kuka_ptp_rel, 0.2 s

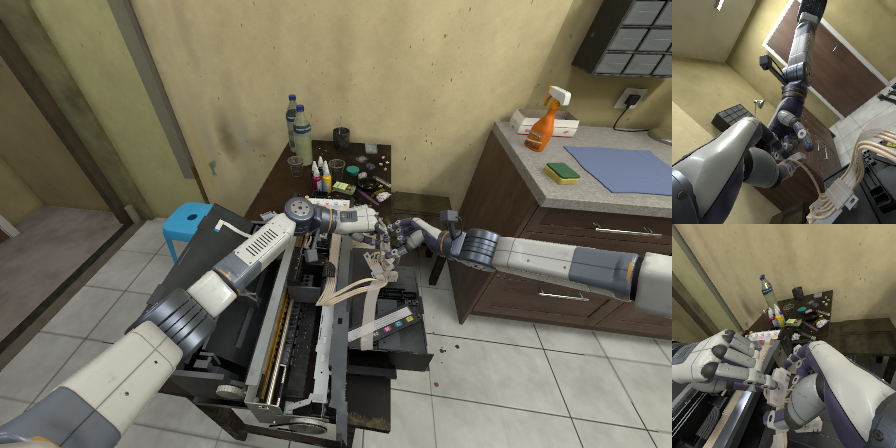R joints 77 50 -107 91 -138 1 -73, 632 -133 930, 7 82 -57, 100 -9 -1, 50, tips 15 2 124, 15 91 126, 6 43 73, -10 41 62, -22 40 57. L joints 51 8 -49 58 112 -53 -86, 625 -110 941, 16 -62 -77, 6 78 -62, 0, tips 15 -37 124, 16 -58 126, 7 -45 63, -10 -42 56, -22 -42 51. Torso joints 733. Base. Camera 134 1 1450, 74 1 -68, 1 -100 0

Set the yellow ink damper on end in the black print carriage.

R: PTP_REL {A1 4.38, A2 1.22, A3 -4.72, A4 0.59, A5 1.36, A6 -1.99, A7 0.80}
R: GRIP(49.5)
R: SET_middle({middle_x 0.0, middle_y -0.5, middle_z 1.1})
R: SET_ring({ring_x 0.0, ring_y -0.6, ring_z 1.8})
R: SET_little({little_x 0.5, little_y -0.8, little_z 1.1})
L: PTP_REL {A1 -0.23, A2 1.61, A3 -0.10, A4 3.00, A5 -0.58, A6 0.75, A7 2.30}
L: GRIP(0.3)
L: SET_index({index_x -0.8, index_y -1.2, index_z 0.0})
